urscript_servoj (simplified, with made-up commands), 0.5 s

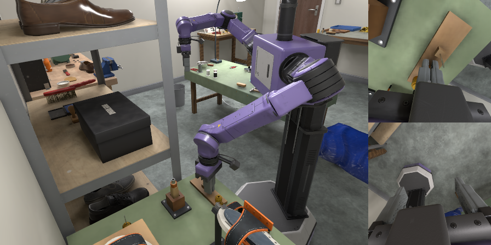R joints 141 60 51 111 80 108 -172, 452 -280 1076, 0 0 -100, 0 -100 0, 94. L joints 135 63 14 106 -61 -62 1, 445 410 832, 0 0 -100, -66 -75 0, 6. Torso joints 744. Base. Camera 547 1048 1454, -4 -88 -48, -100 8 -6
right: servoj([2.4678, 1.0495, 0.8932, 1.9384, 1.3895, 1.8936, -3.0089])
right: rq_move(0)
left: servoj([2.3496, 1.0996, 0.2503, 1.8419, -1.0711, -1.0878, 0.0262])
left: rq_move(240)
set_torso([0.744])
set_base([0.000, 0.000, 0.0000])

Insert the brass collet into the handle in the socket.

right: servoj([2.4662, 1.0465, 0.8935, 1.9344, 1.3908, 1.8933, -3.0105])
left: servoj([2.6356, 1.0787, 0.2276, 1.8250, -0.8173, -1.3836, 0.0373])
left: rq_move(255)
